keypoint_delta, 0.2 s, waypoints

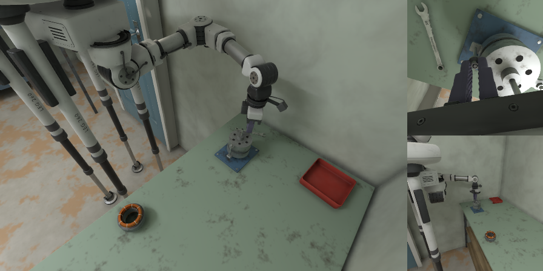R 182 513 510, 1 100 0, -18 0 -98, 10. Base. Camera 624, 1 74 68, 100 -1 0

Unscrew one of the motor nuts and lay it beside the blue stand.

R500501499480500490525499511 B501500500
